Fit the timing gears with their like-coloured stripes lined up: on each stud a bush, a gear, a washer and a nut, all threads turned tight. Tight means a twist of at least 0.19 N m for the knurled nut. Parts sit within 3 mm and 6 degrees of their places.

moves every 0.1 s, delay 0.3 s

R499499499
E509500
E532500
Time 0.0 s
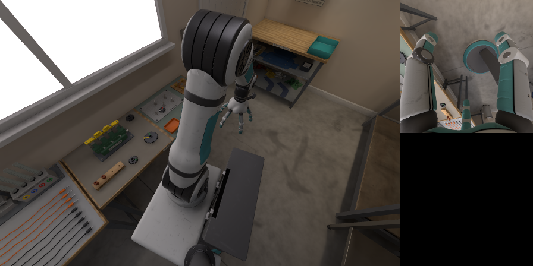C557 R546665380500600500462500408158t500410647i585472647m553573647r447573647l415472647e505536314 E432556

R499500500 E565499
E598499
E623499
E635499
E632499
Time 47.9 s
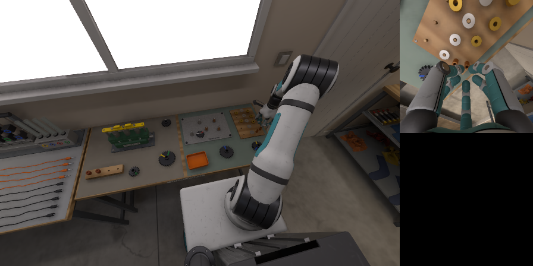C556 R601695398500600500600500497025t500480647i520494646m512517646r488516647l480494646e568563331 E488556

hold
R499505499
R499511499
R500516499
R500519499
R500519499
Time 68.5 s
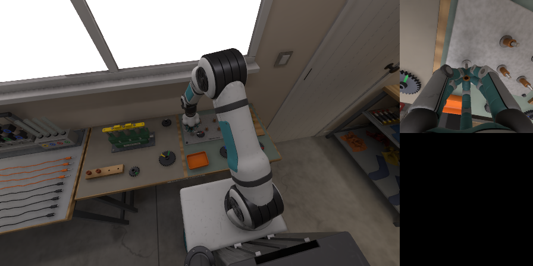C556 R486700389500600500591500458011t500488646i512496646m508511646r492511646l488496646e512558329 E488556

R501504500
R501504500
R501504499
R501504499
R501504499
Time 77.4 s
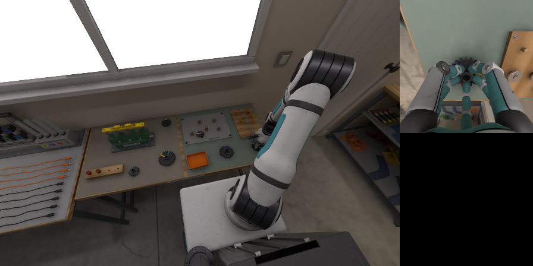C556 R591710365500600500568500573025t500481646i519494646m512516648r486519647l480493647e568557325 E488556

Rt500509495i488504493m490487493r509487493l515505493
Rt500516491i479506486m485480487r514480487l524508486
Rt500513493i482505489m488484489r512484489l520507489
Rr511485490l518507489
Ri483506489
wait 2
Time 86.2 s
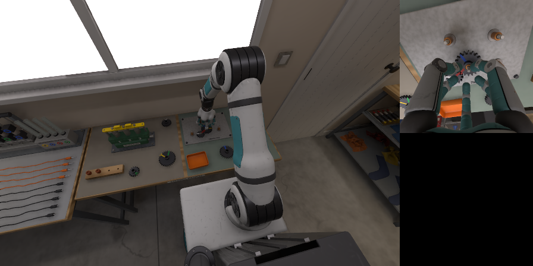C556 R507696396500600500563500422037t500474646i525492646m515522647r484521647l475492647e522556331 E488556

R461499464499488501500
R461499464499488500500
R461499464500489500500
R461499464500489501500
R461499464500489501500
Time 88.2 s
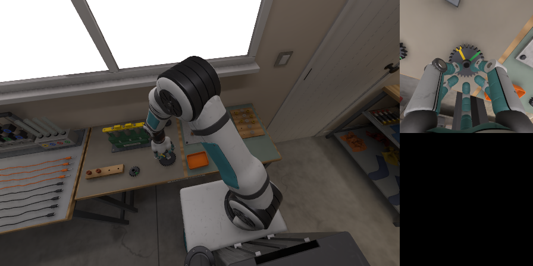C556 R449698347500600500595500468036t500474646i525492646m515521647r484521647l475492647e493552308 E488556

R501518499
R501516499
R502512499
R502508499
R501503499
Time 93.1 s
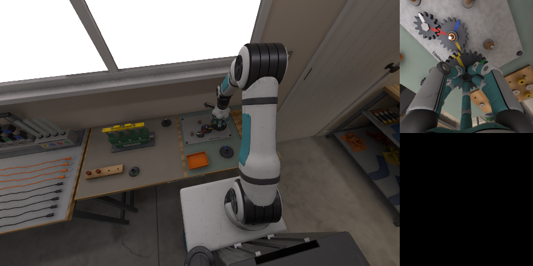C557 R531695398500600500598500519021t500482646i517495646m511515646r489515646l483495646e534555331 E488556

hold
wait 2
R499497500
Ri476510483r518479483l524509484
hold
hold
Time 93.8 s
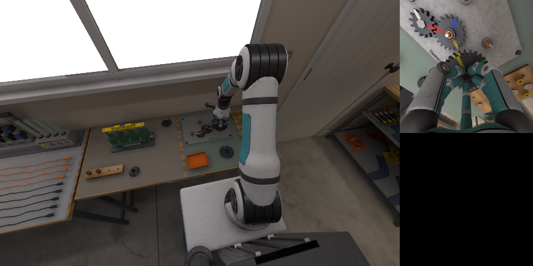C556 R532695398500600500598500519021t500482646i517495646m511515646r489515646l483495646e534555331 E488556

R501498498
R501501498500499501500
R501502498
R501502499500499500500
R501502499
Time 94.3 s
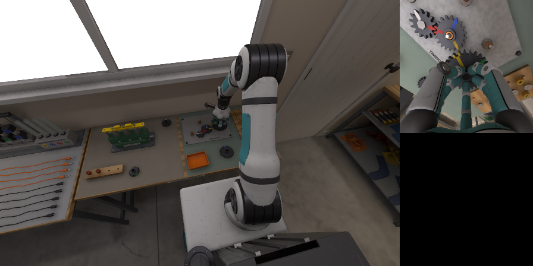C556 R531696398500600500598500520021t500482646i517495646m511515646r489515647l483495646e534556332 E488556

R501502499
R501502499
R500502499
R500502499
R501502499
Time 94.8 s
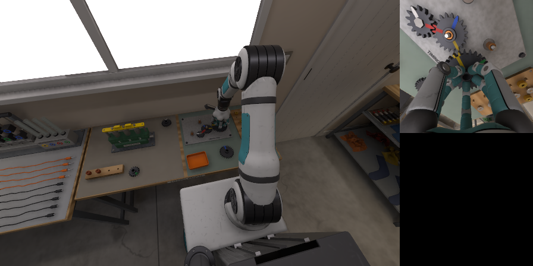C556 R531699398500600500598500521021t500482646i517495646m511515646r489515647l483495646e534557333 E488556

R501502499
R501502500
R500502500
R500502499
R500502499
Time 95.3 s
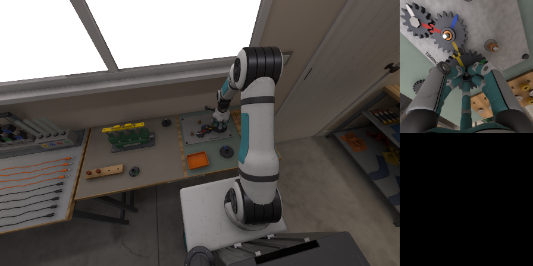C556 R531701398500600500598500521021t500482646i517495646m511515646r489515647l483495646e534559334 E488556

R501502499
R501502499
R500502499
R500502499
R501502499
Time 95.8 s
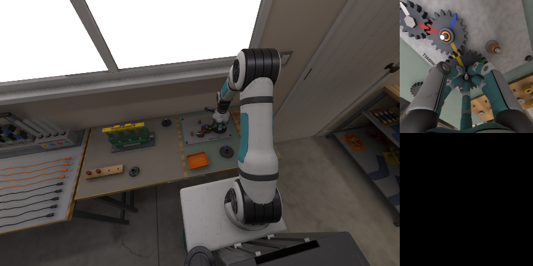C556 R531704398500600500598500521021t500482646i517495646m511515646r489515647l483495646e534561336 E488556

R501502499
R500502499
R500501499
hold
hold
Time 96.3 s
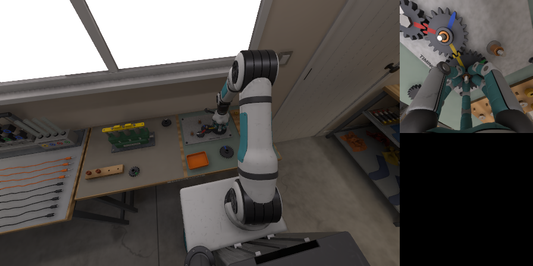C556 R531707398500600500598500521021t500482646i517495646m511515646r489515647l483495646e534562337 E488556

R501500499t500509495i487506492m490489492r509489492l513505493
Rt500501500i499500500m500499500r500499500l501500500
Rt500499500i501500500m500501500r500501500l499500500
Rr500501500
Rt500499499i500500499m500500499l499500499
Ri501500499m500501499r500501499
Rt500495500i504499500m503504500r497505500l495499500
Rt500494500i506498500m504505500r496506500l494498500
Ri505498500m504506500r496506500l493497500
Rr497505500
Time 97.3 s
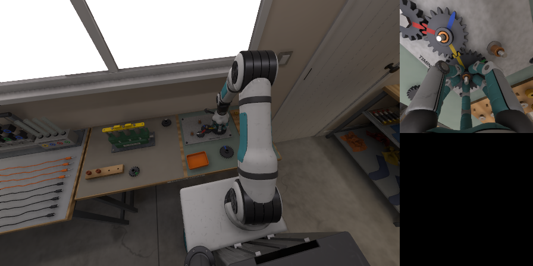C556 R531707398500600500598500521026t500479646i520494646m513517646r487517646l480494646e534562338 E488556

R501496500t500500501i501500501l496498501
R500489500m501502501r499502501l499499501
R500482499m499499501r501499501l501500501
R499476499500498500500m499498500r501498500l502501500
R491477500500495500500
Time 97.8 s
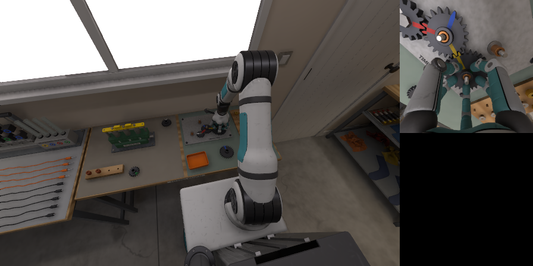C556 R531706398500600500598500521039t500474646i525492647m517523646r483523646l473491646e534561337 E488556

R477484502500492500500m499499500r501498500
R464491504500488500500l501500500
R454496506500485500500
R449498507500484500500
R448499507500483500500
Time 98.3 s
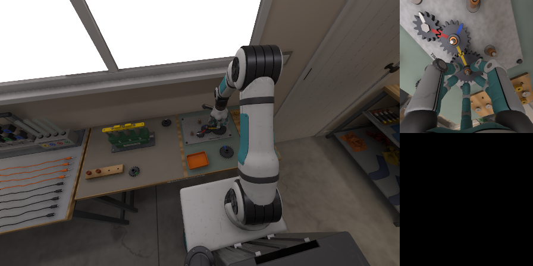C556 R524696400500600500595500530037t500474647i525492647m516522647r484522647l474492647e529557333 E488556

R449499506500482501500
R449499506502483501500
R449498506504483501500
R449499505506483501500
R449499506508483501500
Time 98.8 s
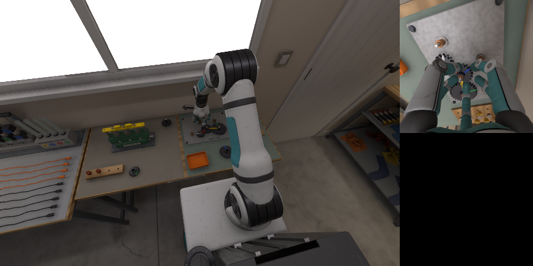C556 R496696404500600500581499559036t500474647i525492647m515521647r485521647l475492647e516562334 E488556

R449499506508483501500
R449499506508483500500
R449499506508483500500
R451500505506484499500
R455501505504486499500
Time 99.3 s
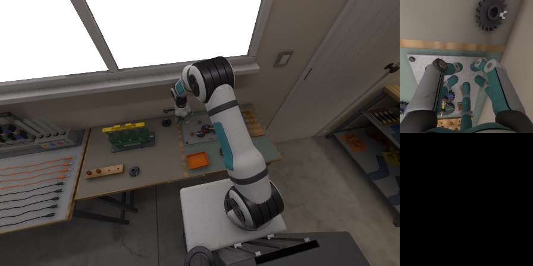C556 R467696408498599513557491582036t500474647i525492647m515521647r485521647l475492647e502567332 E488556

R465502505502489499500
R478503503501492499500
R490503501
R498501500
hold
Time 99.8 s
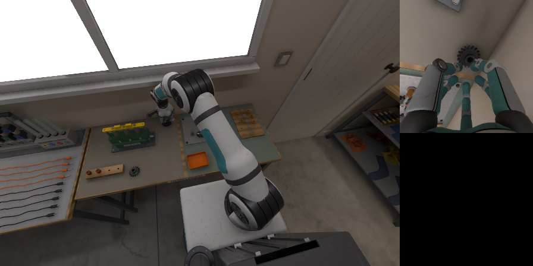C556 R443697412497598520534483593036t500474647i525492647m515521647r485521647l475492647e492576332 E488556

R501498499
R501498499500499500500
hold
hold
R501505502
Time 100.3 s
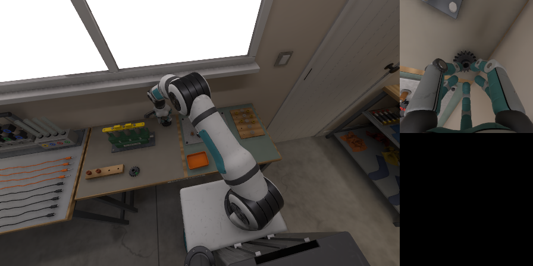C556 R441698412496598520531482593036t500474647i525492647m515521647r485521647l475492647e492576332 E488556

R500511504
R500516505
R500518505499500500500
R501518503497500500500
R501515502495500499500
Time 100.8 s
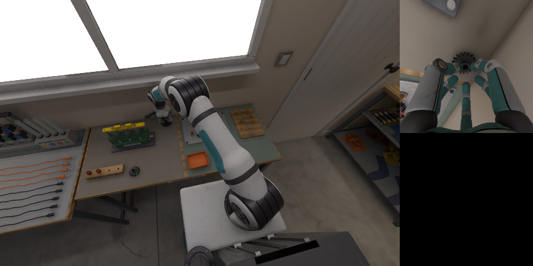C556 R440702414496598520531482593036t500474647i525492647m515521647r485521647l475492647e491581334 E488556

R501511501493500499500
R501507500493500499500
R501503499496500499500
Rt500499500
hold
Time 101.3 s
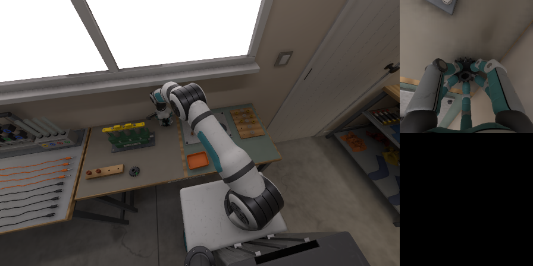C556 R440710415498600509531492595036t500475647i525492647m515521647r485521647l475492647e490591339 E488556

R501501499500500500500
Rt500498501
hold
Rt500500501i497501500m499498500r501498500l502500500
Rt500504501i494502500m497495500r503496500l505501500
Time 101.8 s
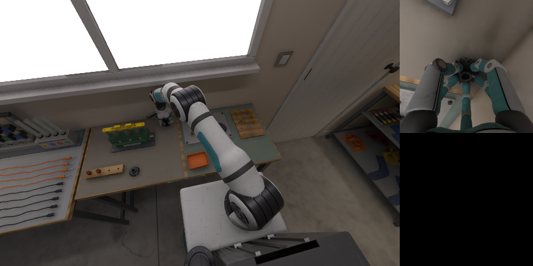C556 R440710415499600508531493595036t500475646i525492647m515521647r485521647l475492647e490593339 E488556

Rr503496500
Rt500505500i494502500m496495500r504495500l505502500
Rt500505500i494502500m496495500r504495500l501500500
Rt500505500i494502500m496495500r501499500
Rt500500499i493502499m499499499r500500499
Rt500507496i489503494m493491494r508489493l511504495
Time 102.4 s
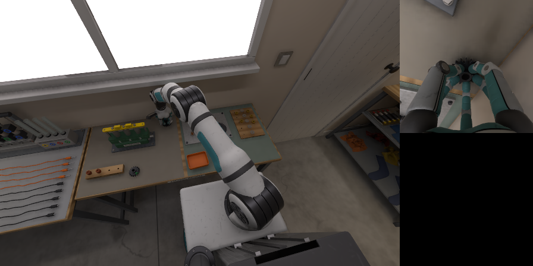C556 R440710415499600508531493595024t500480647i518494647m512516647r488517648l480493647e490593339 E488556

Rt500514492i481506487m488483487r514480487l521507488
Rt500520489i474508481m484477482r519475481l528510482
Rt500519489r518476481
Rm484479483l526509483
Rr517476482
hold
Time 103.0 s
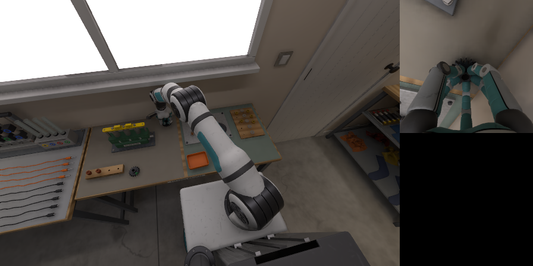C556 R440710415499600508531493595021t500482646i516495647m510514646r488516647l481493646e490593339 E488556

hold
R502497498505500501500
R502494498510501502500
R501488497510504501500t500515491i478507484m486481485r515478484l522508486
R502480497507508501500t500517491i476508483m485480484r516477483l524508485
R505474497504516503500t500518490i475508482m484479483r517476482l526509484
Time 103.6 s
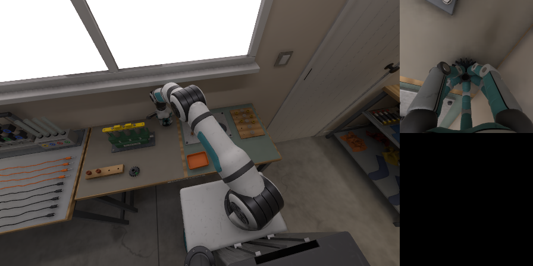C556 R440710415498599512531489594021t500482646i516495647m510514646r489516647l481493646e490588337 E488556

R510470495501524505500l526509483
R516472491499529506500t500518489
R522476488498532506500
R528483485496533504500
R533488482494533503500
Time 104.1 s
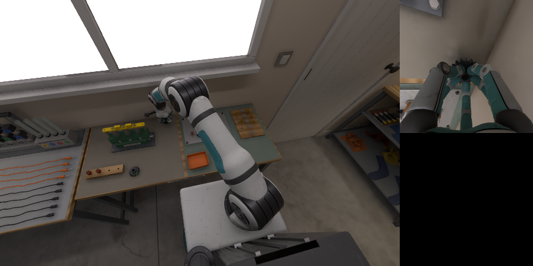C556 R443698413498598522558483579021t500482646i516495647m510514646r488516647l481493646e493575332 E488556

R536494481492534503500
R538497481492534504500
R538498480494534501500
R538498479496534497500
R537499479497533497500
